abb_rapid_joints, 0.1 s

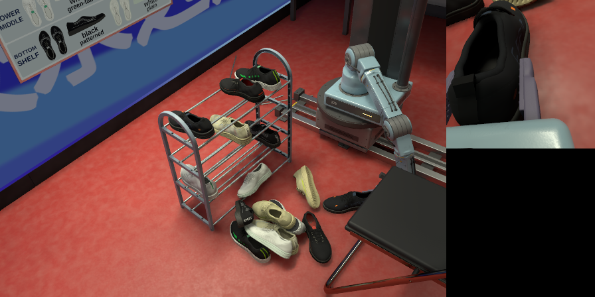R joints -54 105 11 64 -117 115 -47, 416 276 45, 61 -77 -16, -78 -62 0, 67. Torso joints 9. Base. Camera 1738 748 1593, -51 -54 -67, -66 75 -10
MoveAbsJ [-53.6,104.8,11.3,64.3,-116.6,115.1,-46.6], vmax, fine, tool0;
g_MoveTo 66.6;
Set_torso [8.8];
Set_base [0.0,0.0,0.0];

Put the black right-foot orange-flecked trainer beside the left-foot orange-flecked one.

MoveAbsJ [-53.7,105.2,11.0,63.1,-116.4,115.1,-47.5], vmax, fine, tool0;
g_MoveTo 52.2;
Set_base [0.0,-0.1,0.0];
